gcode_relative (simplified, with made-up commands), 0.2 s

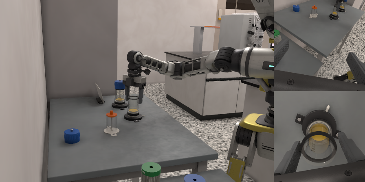R 234 -592 95, 0 -1 -100, -1 100 -1, 69. L 405 67 278, -4 -92 -38, -100 7 -7, 110. Camera 1203 148 452, -78 -58 -25, -60 80 2

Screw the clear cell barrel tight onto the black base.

T1 G91 G1 X0.0 Y0.0 Z0.0 A0.2 B-0.1 C22.9 S69.3
T2 G91 G1 X0.0 Y0.1 Z0.0
